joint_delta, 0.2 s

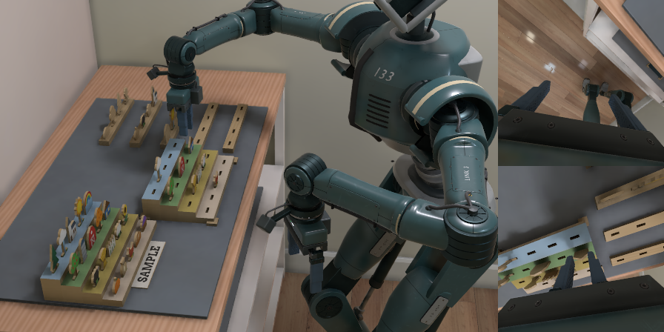R joints 79 64 -79 100 85 -92 68, 457 -341 117, -1 0 -100, -54 -84 0, 26. L joints 79 69 -79 124 -93 93 -126, 369 282 130, 0 0 -100, 0 -100 0, 110. Torso joints 370. Base. Camera 799 1442 1129, -23 -82 -53, -96 29 -2

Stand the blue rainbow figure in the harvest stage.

R488517518444492501715500 B500500500
